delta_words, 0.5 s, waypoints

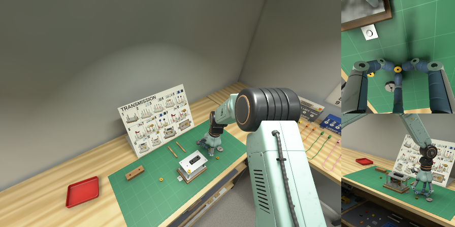R 223 720 496, -1 100 0, 13 0 99, 19, tips 0 -17 132, 15 9 132, -15 9 133. Base. Camera 724, 0 66 75, 100 0 0

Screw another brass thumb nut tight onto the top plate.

R down 3 tipaway 0 close 10t500505501i496498500m504497500 B500500500
